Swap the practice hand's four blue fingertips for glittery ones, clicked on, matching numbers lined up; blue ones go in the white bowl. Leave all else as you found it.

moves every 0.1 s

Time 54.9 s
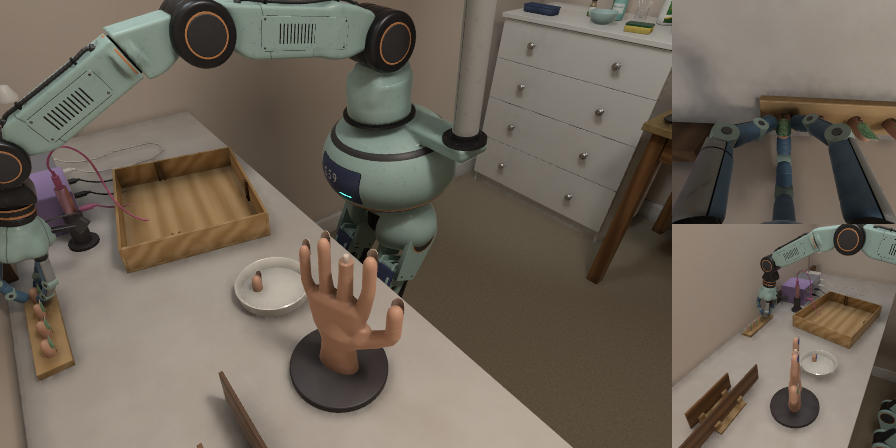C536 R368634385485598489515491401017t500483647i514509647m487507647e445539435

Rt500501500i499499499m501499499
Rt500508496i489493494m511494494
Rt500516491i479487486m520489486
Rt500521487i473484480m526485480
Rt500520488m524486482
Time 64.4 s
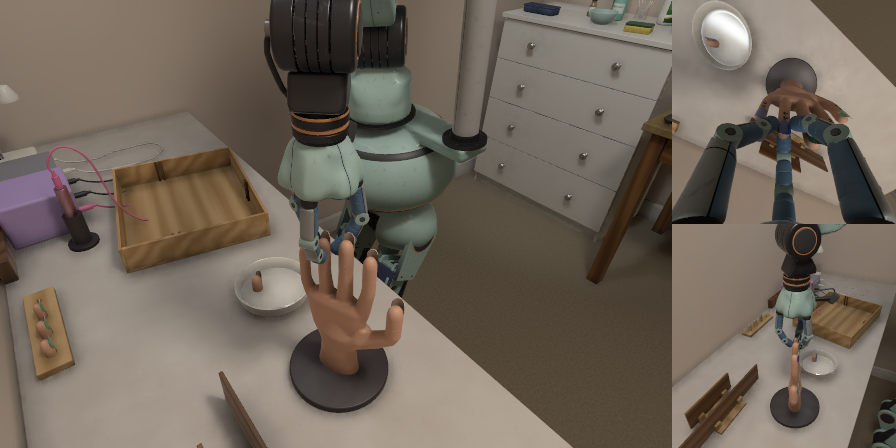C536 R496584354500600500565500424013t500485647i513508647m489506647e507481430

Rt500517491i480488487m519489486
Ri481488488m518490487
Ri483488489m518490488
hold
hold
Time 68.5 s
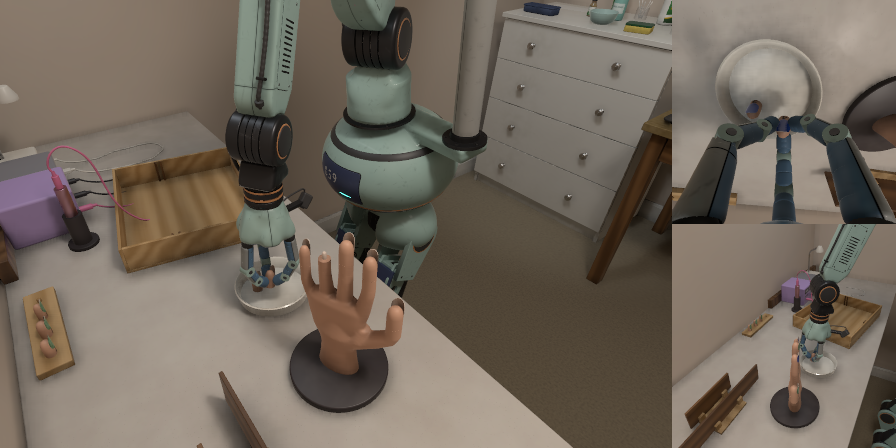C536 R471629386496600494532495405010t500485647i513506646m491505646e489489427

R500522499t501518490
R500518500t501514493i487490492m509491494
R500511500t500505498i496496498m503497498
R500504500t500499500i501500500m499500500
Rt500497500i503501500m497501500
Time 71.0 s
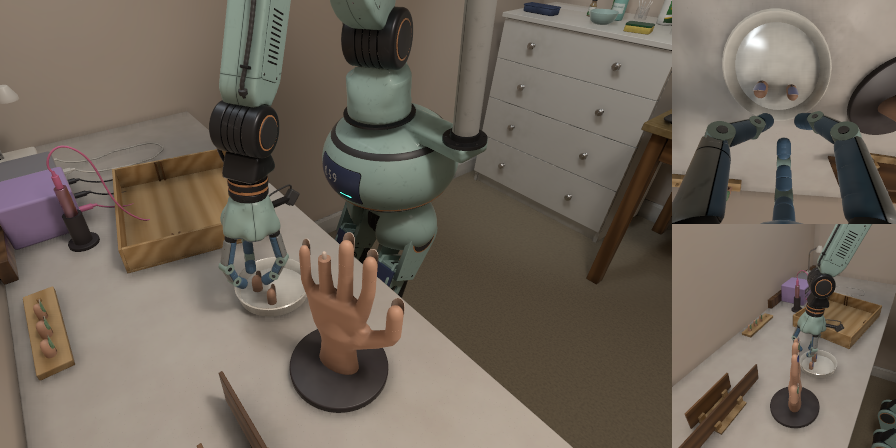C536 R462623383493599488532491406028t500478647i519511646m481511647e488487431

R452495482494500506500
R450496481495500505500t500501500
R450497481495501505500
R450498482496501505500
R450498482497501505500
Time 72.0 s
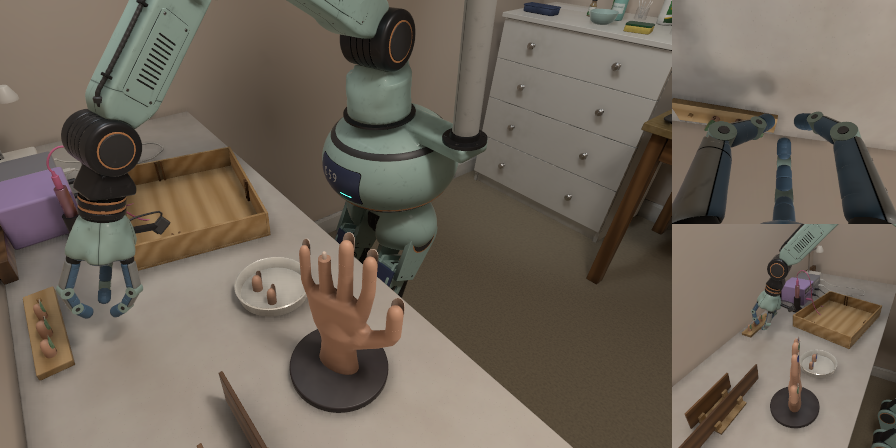C536 R408620363479595477533485407027t500479647i519511646m481511647e467506428

R452503481504501499500
R456504482507501498500
R466503486507500498500
R476502491505500498500
R487500495
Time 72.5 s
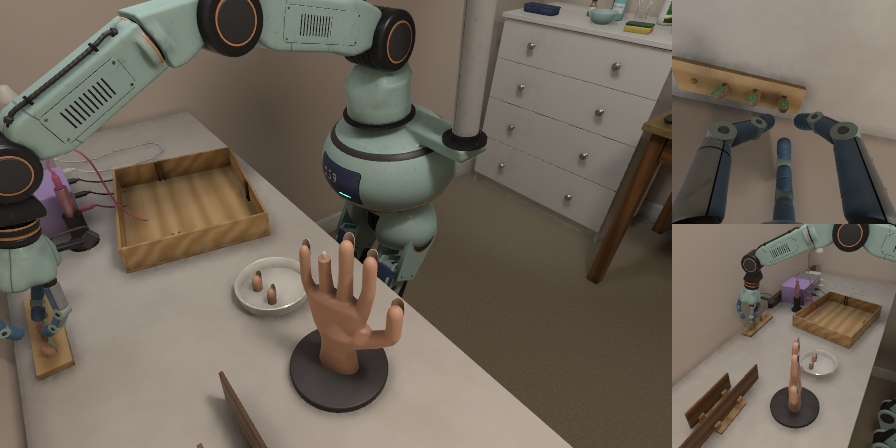C536 R388622356484598488532494405027t500479647i519511646m481511647e457534422

hold
hold
hold
hold
R502509501501500500500
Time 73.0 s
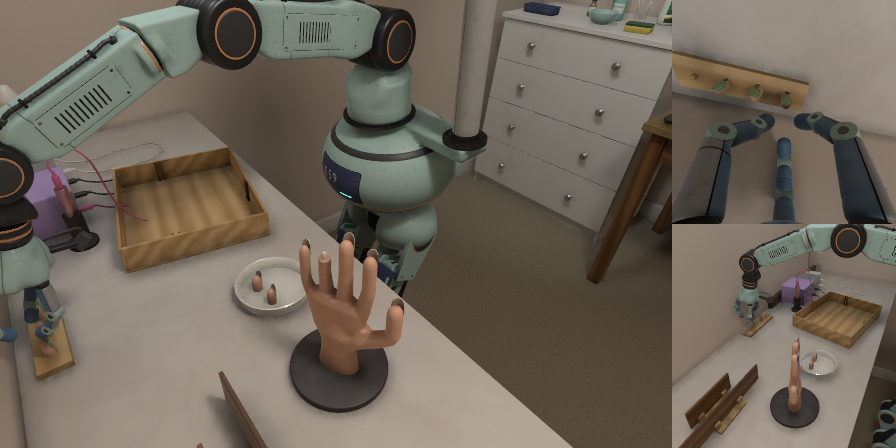C536 R387622356483598488532494405027t500479647i519511646m481511647e457536422

R504518502501500499500
R503523501
R500520500t500505500i496498500m505497500
R500519500
R500515500t500506500i496497500m505497500
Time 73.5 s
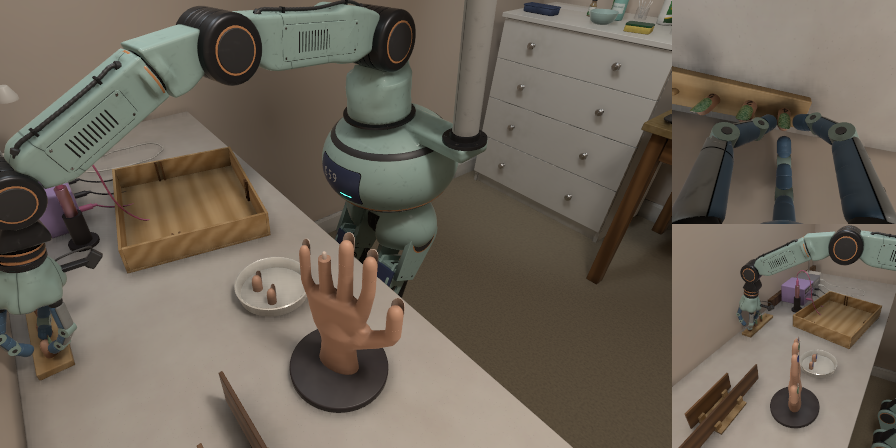C536 R388632356484598489532494405020t500483647i516510647m484509647e456542421

R500509500t500505500i496497500m505497500
R500502500500500500500t500501500i496497500m505497500
R500500500i500499500m505497500
Rt500505498i495497497m506497497
Rt500515493i485491491m515492490
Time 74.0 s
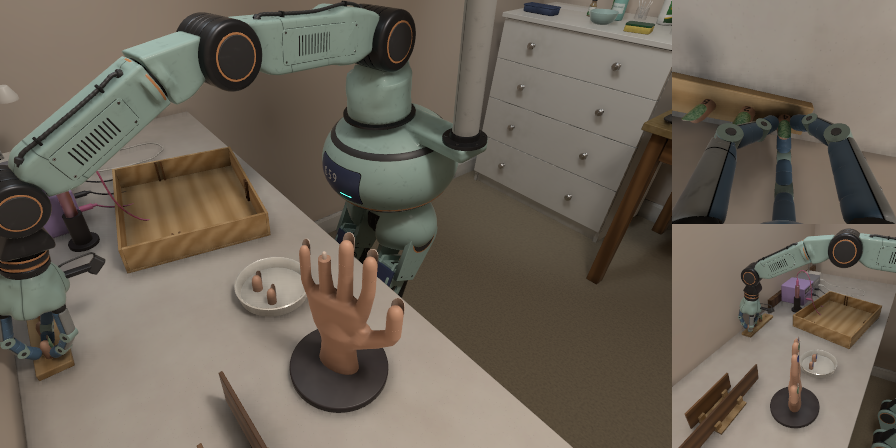C536 R388634356484598489532494405014t500485647i515508647m489506648e456544421

Rt500518491i480489488m519489487
Rm517489488
Rm515489489
R500499500t500518490i478487485m518487486
R500493500t500520488i476486483m520486484
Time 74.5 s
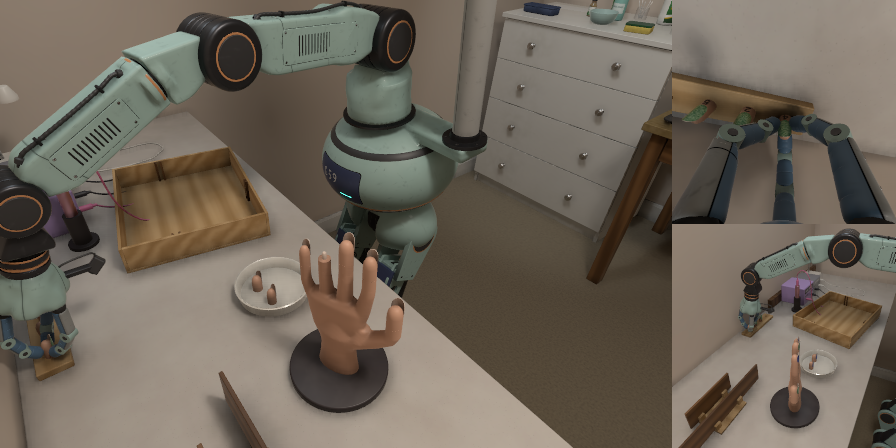C536 R388634356484598489532494405010t500487646i513508646m491506646e456544421

R501484500i475486483m521486484
R503474501m520486484
R507468500
R517465494497498501500
R529467487495496502500
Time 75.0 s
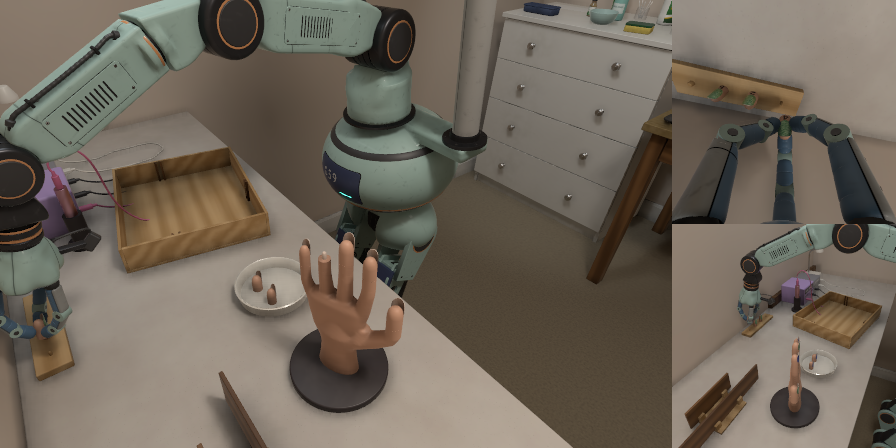C536 R391621355484598487533493406010t500487646i513508646m491506646e459530422

R538468483494496503500
R541471482494495503500
R543472484494495502500
R544473487496495501500
R545473490497495500500t501521487i474484481m521484483
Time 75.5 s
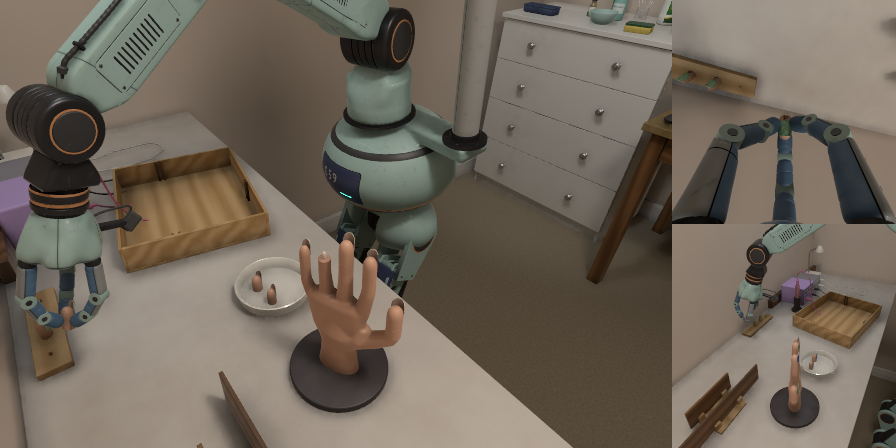C536 R413605346480595475541485410010t500487646i513508646m491506646e473506423

R546473493498494500500t501520489i476485483m519485485
R546473496499494499500t501523486i473483479m522483481
R547474497499495499500t501525484i470481476m525482478
R547474497500495499500t501527482i467480473m528480475
R546474498500494499500t501527482
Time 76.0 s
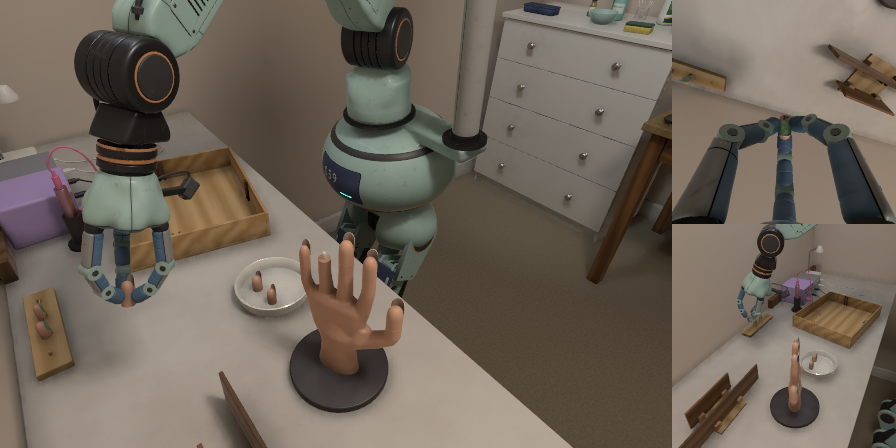C536 R439590343483594471550483415009t500487646i513507646m492506645e486490428

R547475500500494499500t501527482i468480473
R547476501501495499500t501527482
R548475502502495499500
R548476503502494498500
R548478506503494499500
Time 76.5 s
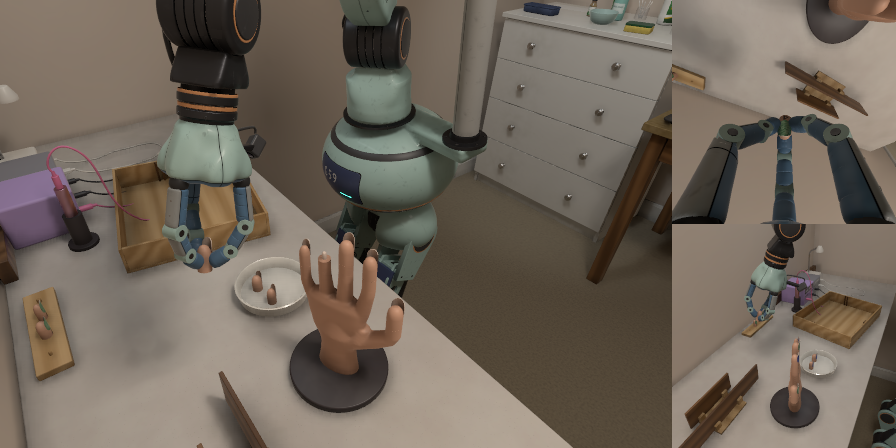C536 R465577343487595470558483421009t500487646i513507646m492506645e499479435

R548480508504495499500
R549482513506495499500
R548486517508495499500
R544492519509495500500
R537498517508496500500
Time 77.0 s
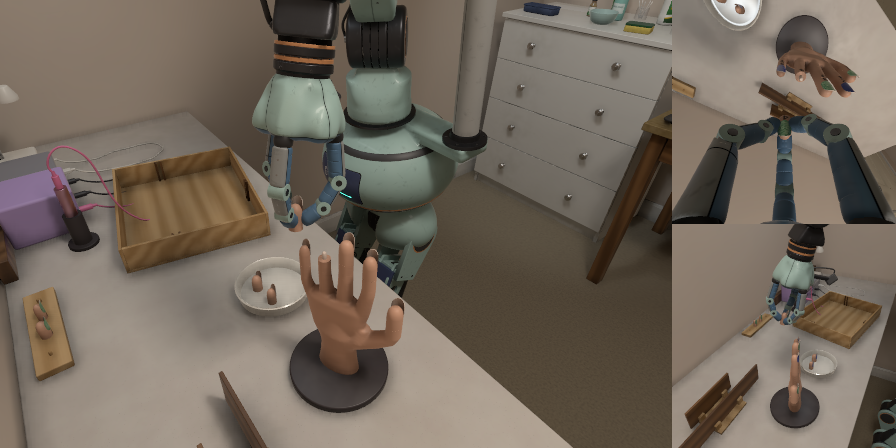C536 R490569351489597480566492425009t500487646i513507646m492506645e509473442

R522507510505498499500t501527482m527480476
R508513504
R501511501t501525484i471481476m524482479
Rt501520488i477484483m518485486
Rt501520488
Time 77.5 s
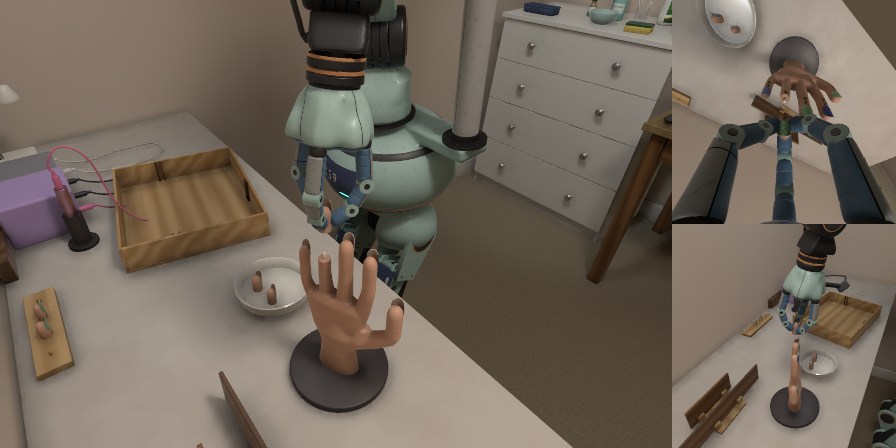C536 R496572353491598484567494426009t500487646i513507646m491506645e511473441

Rt501521488
Rt501521488m518485486
Rt501521488
Rt501521488
Rt501521488
Rt501521488m517485487
Rt501521488
R500502500t502521487
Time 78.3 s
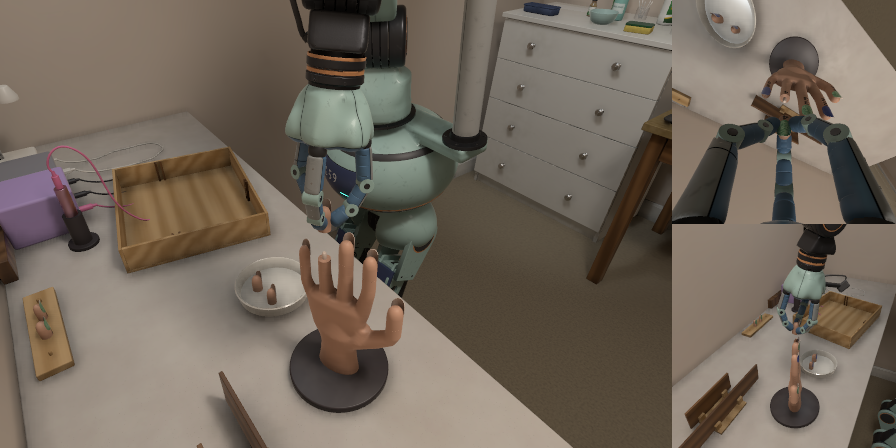C536 R496572353491598484567494426009t500487646i513507646m491505646e511473441

R499510502t502522487
R499519503t502522487i476484482
R500520502t502522487
R500517501t502522487
R500512501t502522487
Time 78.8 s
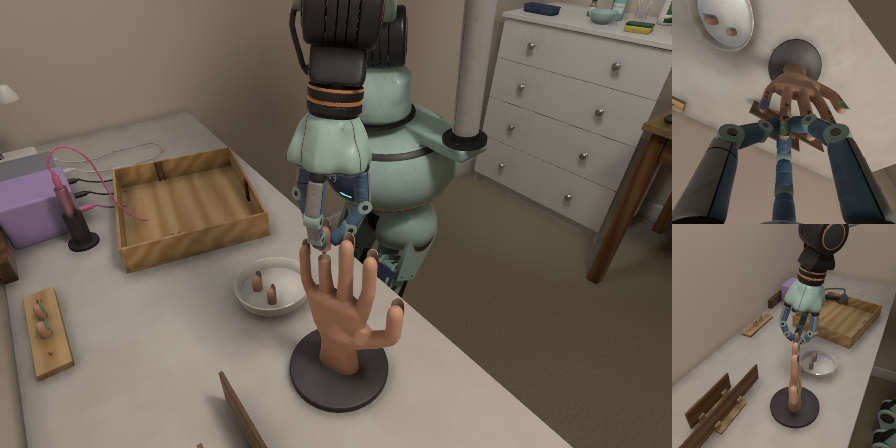C536 R496581354491598484567494426009t500487646i513507646m491505646e510474439

R500509500t502522487
R500507500500505500500t502522487
R500507500500511500500t502522487m517486487
R501508500500513500500t502524485i473482479m520484484
R501509500501513500500t502527482i471480475m523482481
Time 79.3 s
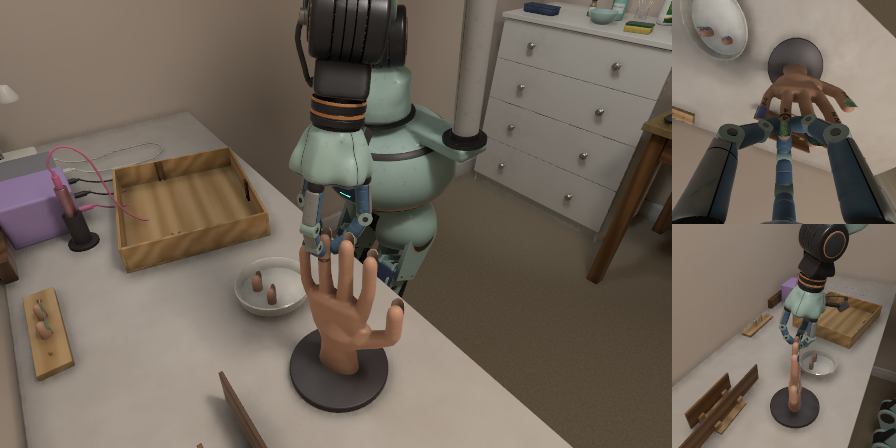C536 R496584354488598485555494417009t500487646i513507646m491505646e510476437

R500510500501508500500t502529480i468479472m526481478
R500511500t502528481
Rt502528482i469479473
Rt502527482
Rt502527482
Rt502527482
Rt502527482m525481478
Rt502527481
Rt502527481
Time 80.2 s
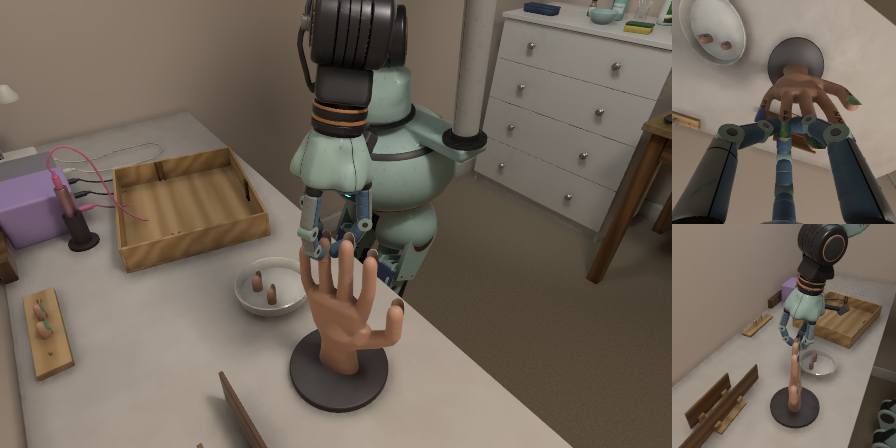C536 R496585354488598486551494414009t500488646i512507645m491505646e510476436

Rt502527481
Rt502527482
R501503500t502527482
R501500500t501521487i476483481m520485485
Rt500508496i491494495m507495496
Rt500499500i501501500m499501500
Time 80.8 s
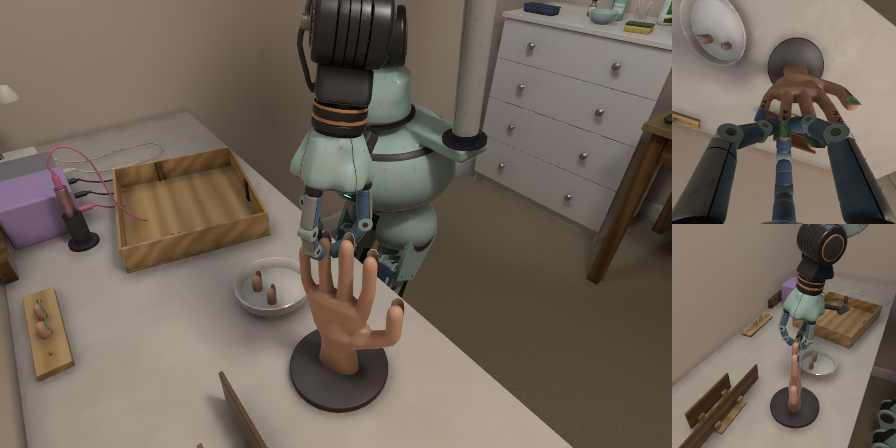C536 R496585354488598486551495414010t500487646i513507646m491505646e510476436

R500500501t500497500i502502500m498502500
Ri503502500m497502500
Ri502501500
hold
hold
R500499500
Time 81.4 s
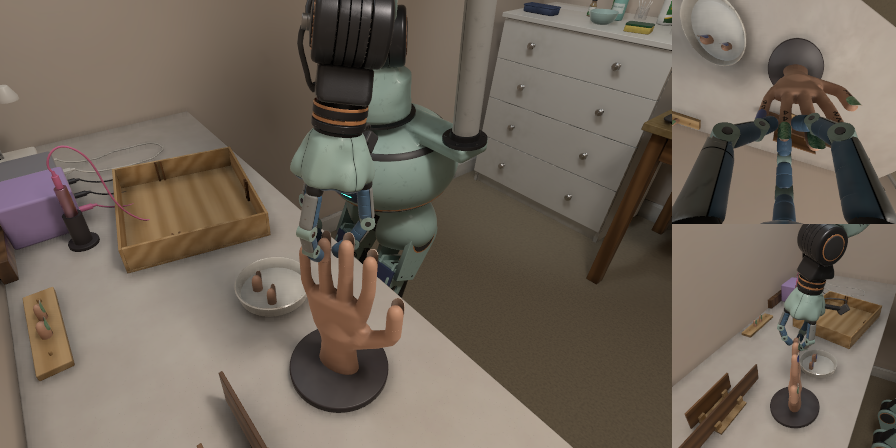C536 R496585354488598487551495414017t500484646i516509646m487508646e510476436

R500490499503500498500
R499480499506500495500
R499474499508500493500m498501500
R497473500509498492500t500498500i501501500m496502500
R490480503507490494500t500497500
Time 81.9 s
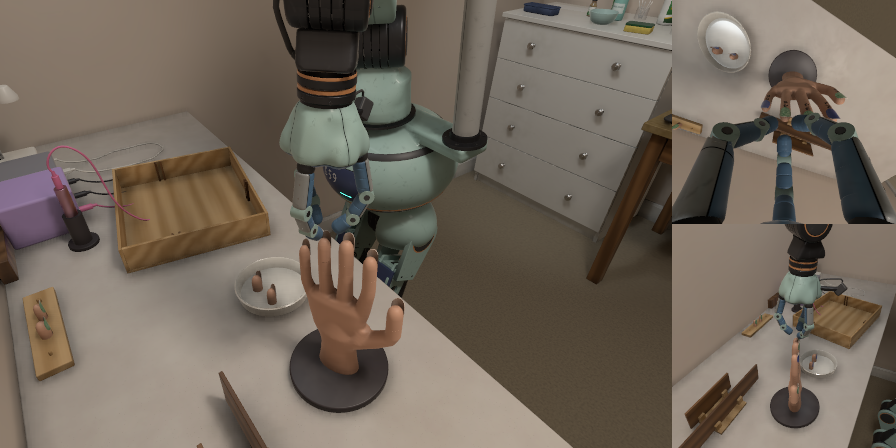C536 R496574355497600497552499415019t500483646i516509646m485509646e509477435

R483489506504484497500t500496501i502501501m496502501
R484495506501484499500t500497501
R488498504500488500500t500498501
R494499502500494500500
R498500501t500499500
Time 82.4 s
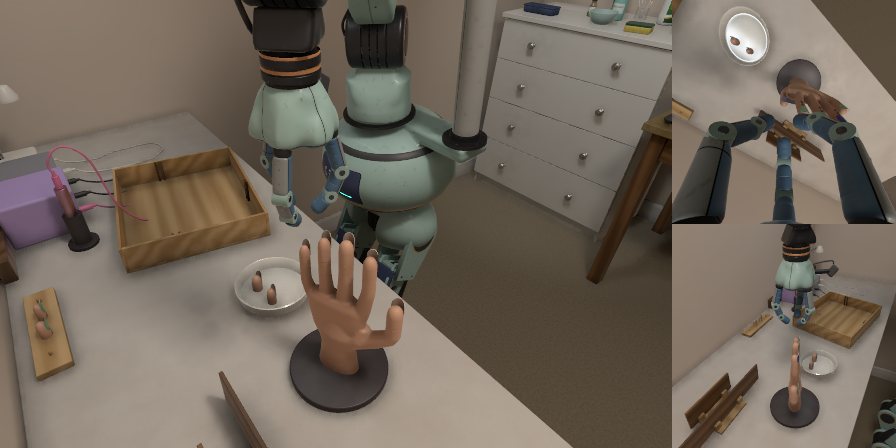C536 R489571357500600500570499429026t500479647i518510647m482511647e506477437

hold
hold
hold
R501510502
R502520503
R501525503
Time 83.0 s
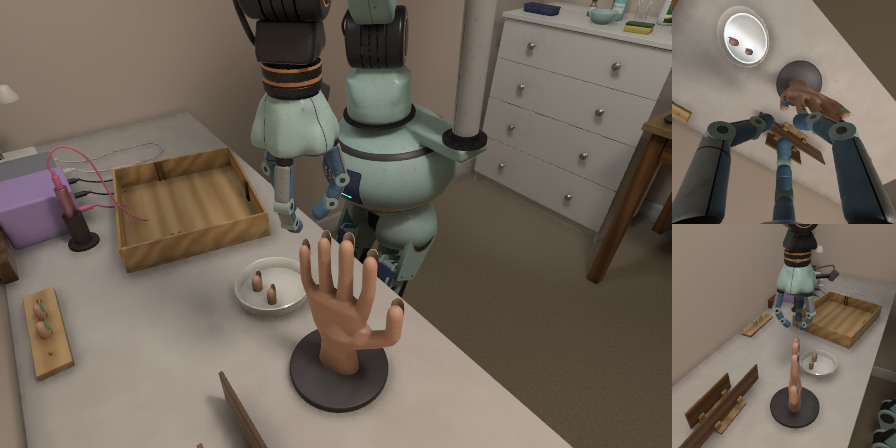C536 R489575358500600500570500429026t500478647i518510647m482511647e506477436

R500524501
R500524500
R500524500t500505500i495497500m505497500
R500522500
R500518500t500505500i495497500m505497500
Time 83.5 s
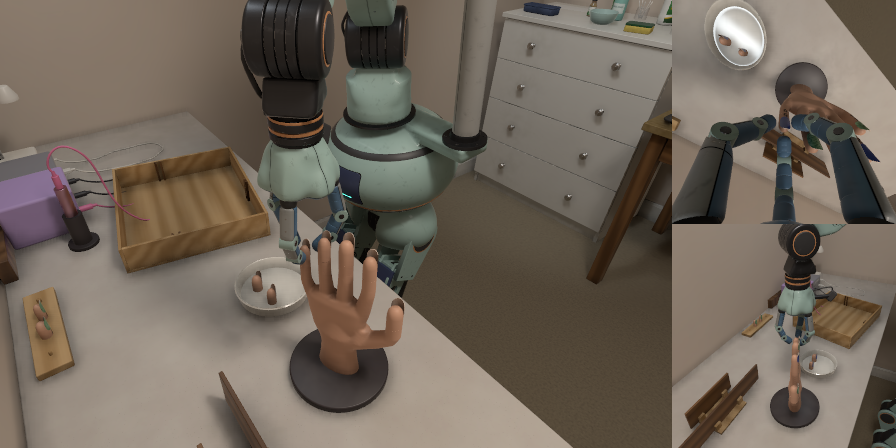C536 R489588358500600500570500429019t500482647i515509647m485509647e504481431

R500510500t500505500i495497500m505497500
R500503500t500505500i495497500m505497500
Rt500505500i499500499m505497499
Rt500501499i497498498m503498498
Rt500509495i487492492m512493492
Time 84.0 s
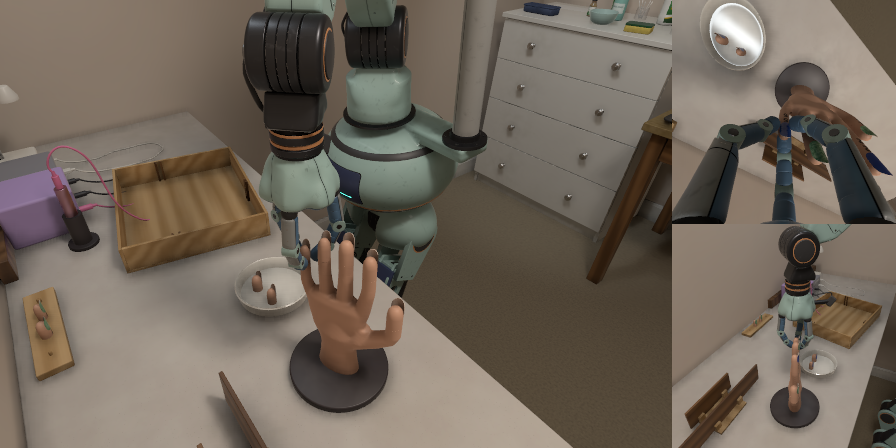C536 R489591358500600500570500429012t500486647i513507647m489507647e504481430

Rt500515492i479487487m519489487
Rt500515492i479488487
hold
R500499500
R500495500i481487487
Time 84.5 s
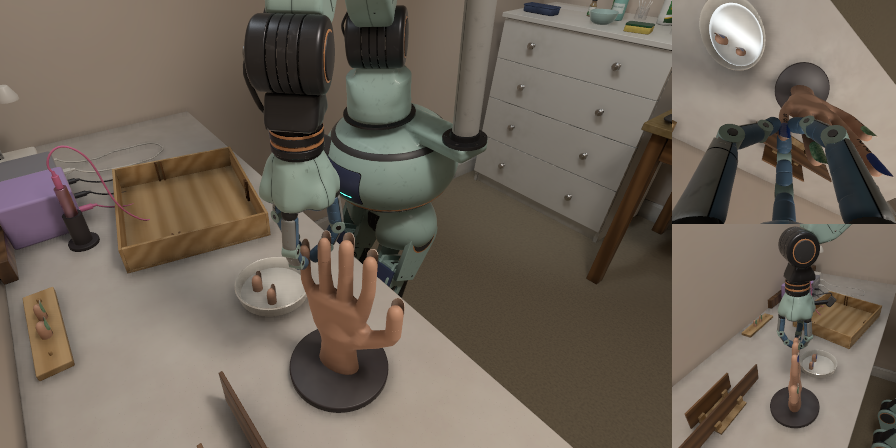C536 R489591358500600500570500429009t500487646i511507647m490506646e504482430

R500489500
R500484500t500516491i480486486m520489487
R500480501t500518490i478485484m522487485
R500475500t500515492i481487487m518490488
R500468500
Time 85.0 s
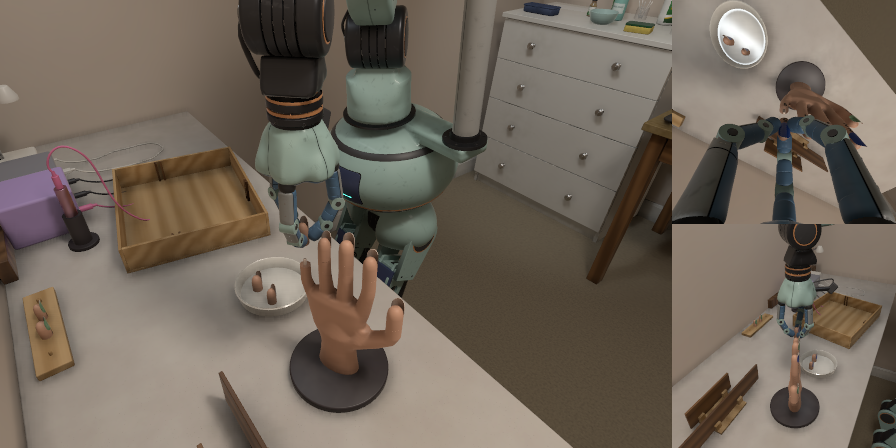C536 R489580358500600499570499429008t500487646i511507647m491506646e505479434

R499464503499501501500
R496467509496503501500t500516491i480486486m518489487
R489487524489508503500t500515492i481487488m517489489
R482509538484513504500
R480523543486514503500t500516491i480486486m518489488
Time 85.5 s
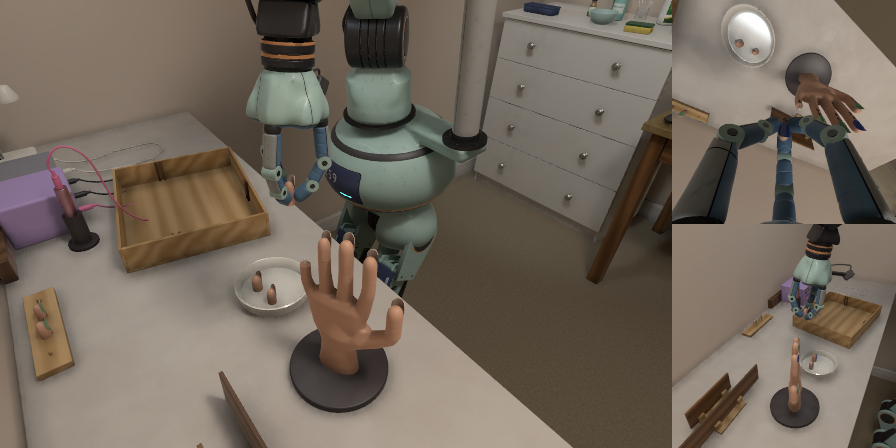C536 R484573370494598482560489420009t500487646i511507647m491506646e507469451

R481531541491514502500t500518490i478485484m521487486
R482538537495513501500t500520488i475483481m523486483
R483541534497512500500t500521487i474483480m524485482
R485545530500510499500
R488548524502509498500
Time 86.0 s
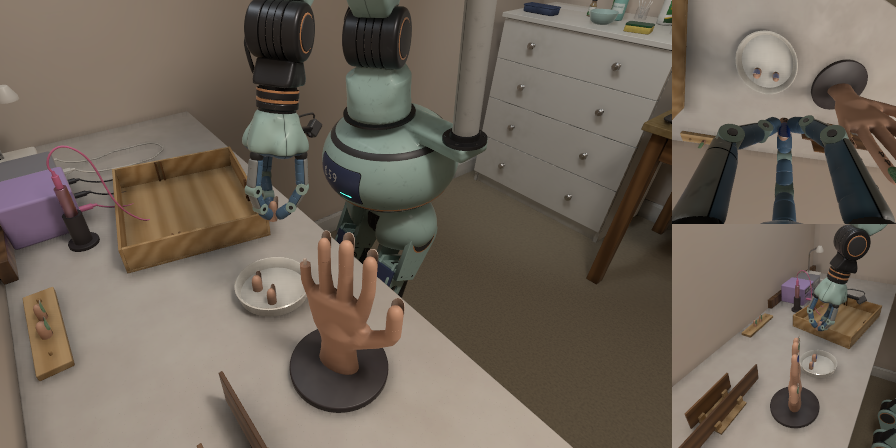C536 R475595388489597478541484410008t500487646i511507647m491506646e504468455

R490550518503507498500
R492547515504505498500
R495536511504504498500
R496525508503503499500
R498513504t500518489i478484483m520487485
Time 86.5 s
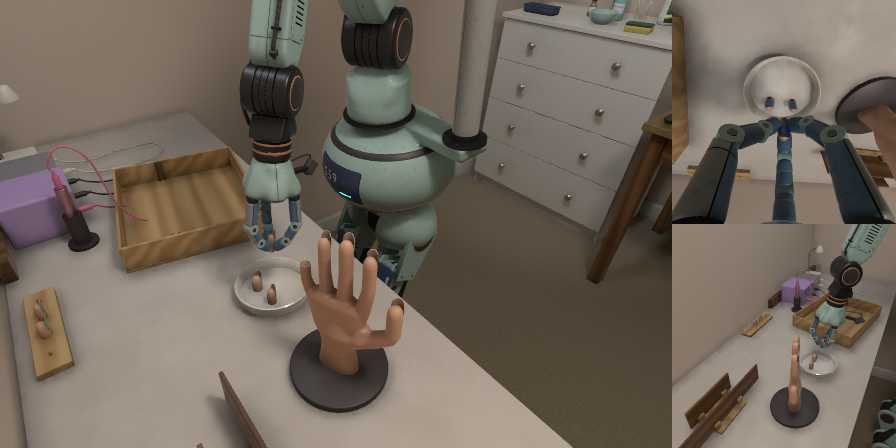C536 R472615395491598484533488406008t500487646i511507647m491506646e495476442

Rt500515492i482486487m516489489
hold
hold
hold
R501511502505500497500
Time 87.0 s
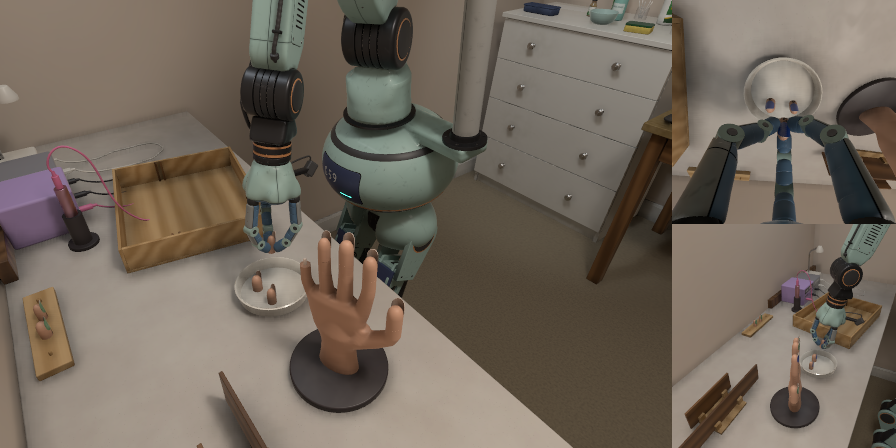C536 R472616395491598485533488406008t500487646i511506647m491506646e494477441

R502523504510500495500
R502530504511500494500
R502530503509500495500
R502528502505500497500
R501525501502500499500
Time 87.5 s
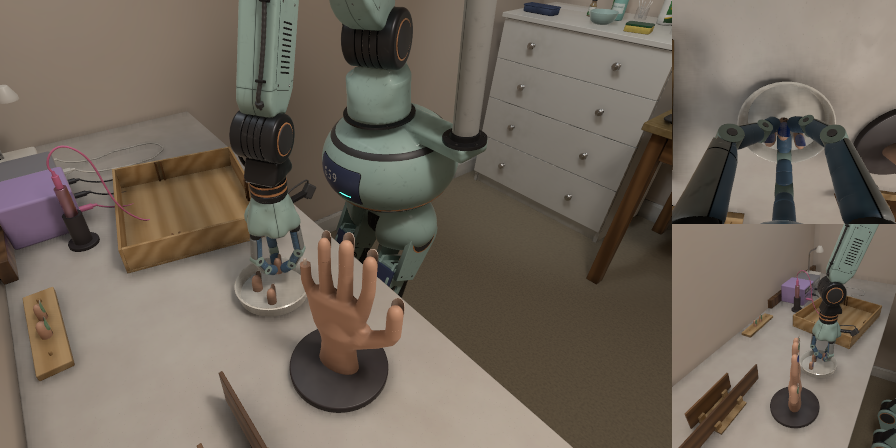C536 R473631397500600500532500405008t500487646i511506647m491506646e488488430

R500521500
R500517500t500512494i486489491m512492493
R500510500t500504498i495496497m504497498
Rt500499500i501501500m499501500
Rt500497500i503502500m497502500
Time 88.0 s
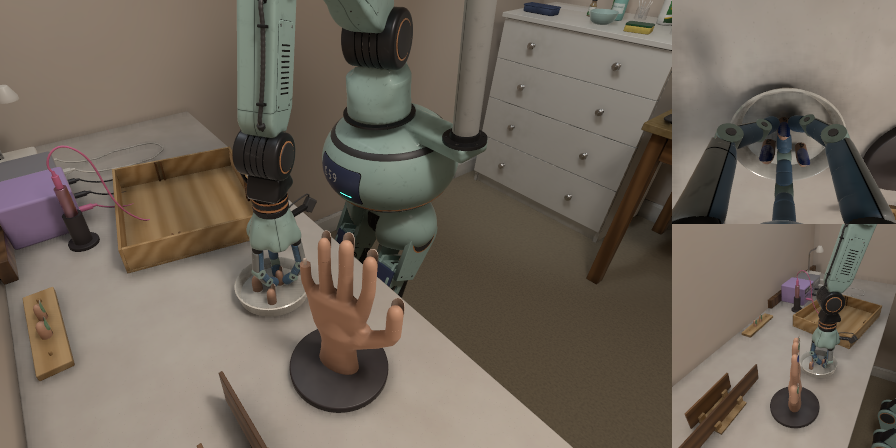C536 R473637397500600500532500405012t500485647i513507647m489507647e486493425

Rt500495500i504502500m496502500
Rt500491499i508505499m490505499
Rt500494500i506504500m492504500
hold
Ri501501500
hold
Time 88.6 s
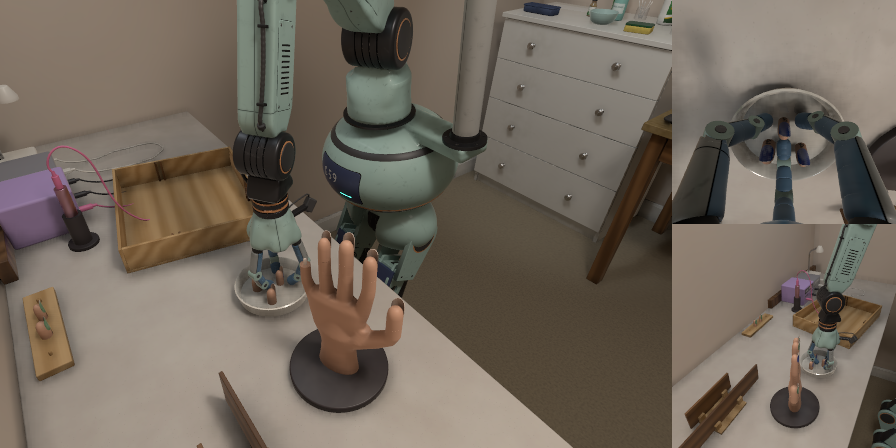C536 R473637397500600500532500405030t500477647i520512647m480511646e486493425

hold
R500488500
R499475500t500501500i499499500m501500500
R490469498498500502500m500500501
R479470496496500503500m501499500
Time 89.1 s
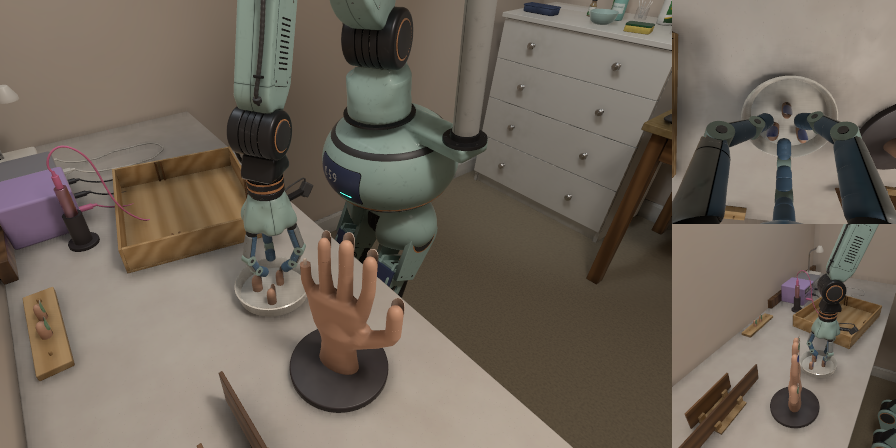C536 R470627396498600498532498405029t500478647i519511647m481511647e488487431

R465479492494499505500
R455489489492499506500t500501499i499499499m502499499
R449495488492499506500t500501500i499500500m501500500
R448496488494500506500
R449497488495500506500
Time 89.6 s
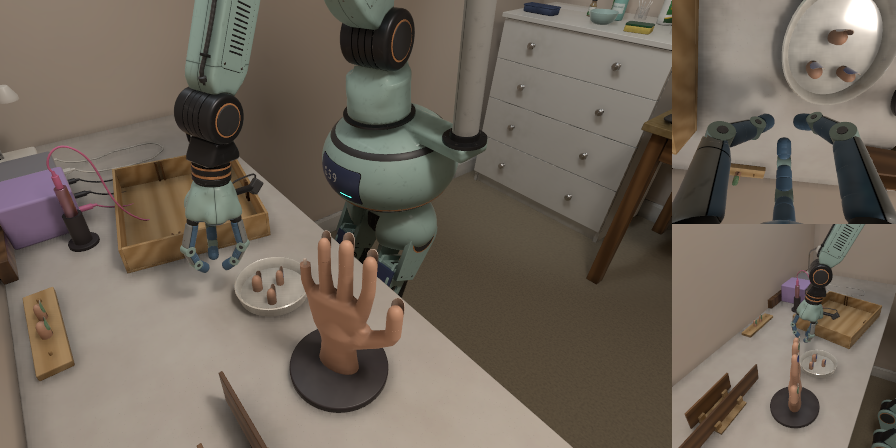C536 R445622390488598486534490406026t500479646i518511647m482511647e481486437

R448497487496500506500
R448498487497500506500
R448498487497499506500
R448499487497499505500
R448499488498500504500
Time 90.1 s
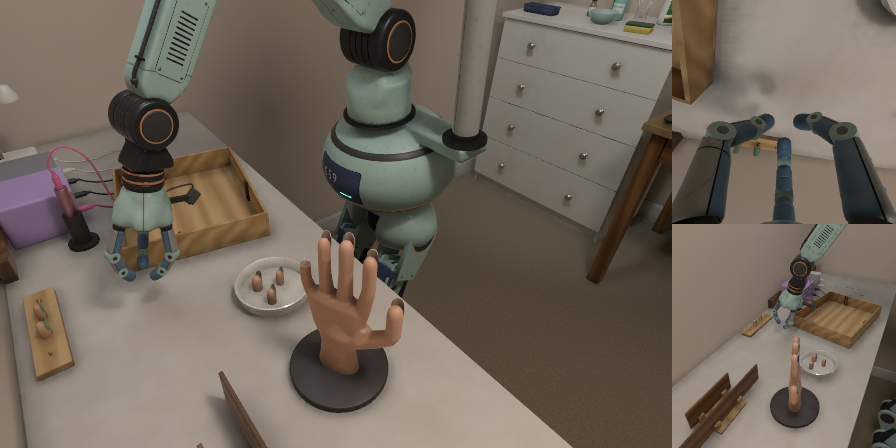C536 R416621384480596480536488407026t500479647i518511647m482511647e471494436

R447500488499500504500
R448500487
R448500486501500502500
R448501487502500501500
R449503487504500498500
